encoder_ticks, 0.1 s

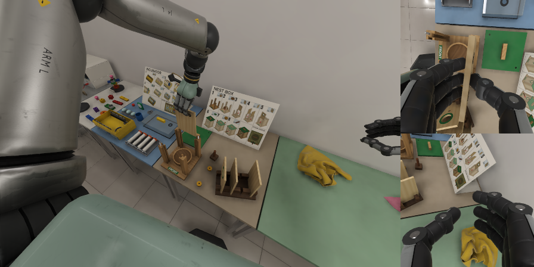R joints 37 87 -19 104 -58 28 134, 562 -380 410, 52 62 -58, 85 -39 35, 17, tips 0 -18 145, 23 16 146, 0 16 146, -23 16 146. L joints 133 16 -143 90 -71 38 -45, 569 257 339, -7 24 -97, 98 -17 -12, 2, tips 0 10 144, 23 -9 146, 0 -10 146, -23 -10 146. Torso joints 804. Base. Head 20 48. Camera 129 24 729, 62 22 -75, 34 -94 0
2465,3035,1828,3233,1392,2372,3576,17,0,-18,145,23,16,146,0,16,146,-23,16,146,3560,2233,424,3068,1246,2479,1540,2,0,10,144,23,-9,146,0,-10,146,-23,-10,146,804,0,0,2048,2271,2597

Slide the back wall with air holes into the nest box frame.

2465,3035,1828,3233,1393,2372,3576,17,0,-18,145,23,17,146,0,17,146,-23,17,146,3556,2231,427,3072,1246,2475,1547,0,0,-12,131,23,4,141,0,1,141,-23,2,141,804,0,0,2048,2272,2597
